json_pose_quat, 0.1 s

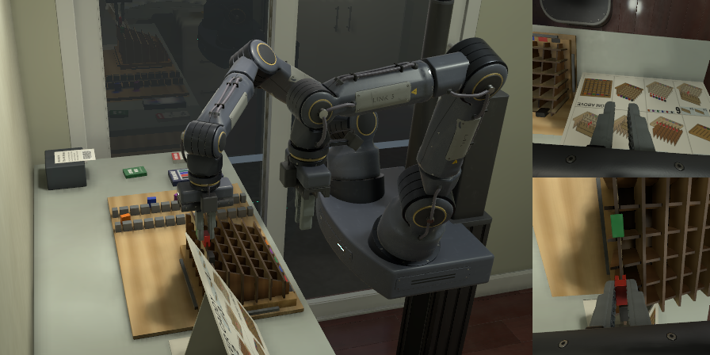R 516 86 180, 0 1 -100, -100 -1 0, 12. L 389 333 345, 0 0 -100, 1 100 0, 14. Base. Camera 780 1313 987, -27 -84 -47, -96 29 4
{"right": {"position": [0.516, 0.086, 0.180], "rotation": [0.001, -0.712, 0.702, 0.003], "gripper": 0.012}, "left": {"position": [0.389, 0.333, 0.345], "rotation": [0.001, -0.003, -1.000, -0.001], "gripper": 0.014}, "base": [0.000, 0.000, 0.000]}

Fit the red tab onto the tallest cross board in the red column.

{"right": {"position": [0.514, 0.093, 0.173], "rotation": [-0.001, -0.706, 0.708, 0.002], "gripper": 0.000}}
